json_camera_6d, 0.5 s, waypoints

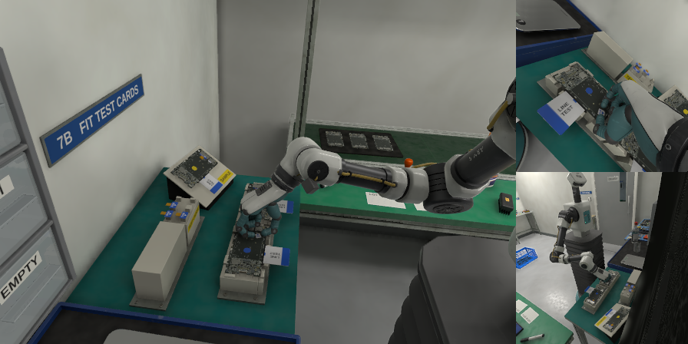R -2 153 813, -3 92 39, -98 4 -18, 6, tips 18 31 106, 19 61 108, 7 43 68, -10 41 61, -21 40 55. Base. Camera 594, 4 -86 -51
{"arm": {"position": [-0.002, 0.153, 0.813], "rotation": [0.187, 0.389, -0.902, -0.982, 0.044, -0.185], "gripper": 0.006, "thumb": [0.018, 0.031, 0.106], "index": [0.019, 0.061, 0.108], "middle": [0.007, 0.043, 0.068], "ring": [-0.010, 0.041, 0.061], "little": [-0.021, 0.040, 0.055]}, "base": [0.000, 0.000, 0.000]}

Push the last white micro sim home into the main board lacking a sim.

{"arm": {"position": [-0.001, 0.153, 0.811], "rotation": [0.187, 0.389, -0.902, -0.982, 0.044, -0.185], "gripper": 0.007, "thumb": [0.018, 0.032, 0.106], "index": [0.018, 0.062, 0.108], "middle": [0.007, 0.043, 0.072], "ring": [-0.010, 0.041, 0.063], "little": [-0.021, 0.040, 0.057]}, "base": [0.000, 0.000, 0.000]}
